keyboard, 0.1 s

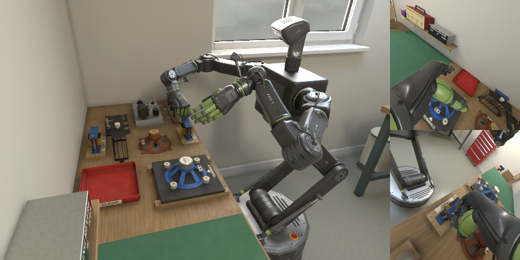R -49 608 1211, 0 100 0, 65 0 -76, 0, tips 17 36 106, 19 56 108, 7 44 67, -10 40 59, -21 40 54. L 22 376 836, -77 56 31, 36 -1 93, 96, tips 15 12 123, 21 -106 124, 4 -106 125, -13 -107 122, -28 -104 102. Base. Camera 698, 1 49 87, 100 -2 0

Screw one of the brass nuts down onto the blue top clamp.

R> w1 e11
